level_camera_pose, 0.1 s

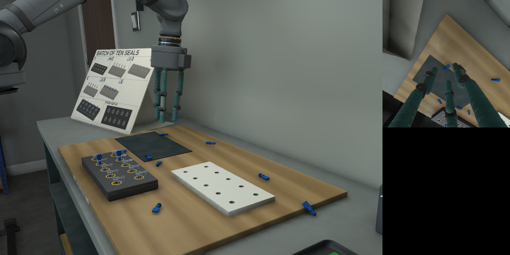R -86 205 948, -12 99 -4, 93 13 34, 44. Base. Camera 278, -1 25 97, 100 4 0
R479551487488599496593513534044 B500500500

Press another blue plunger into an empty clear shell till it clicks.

R479556487488599496594513532044
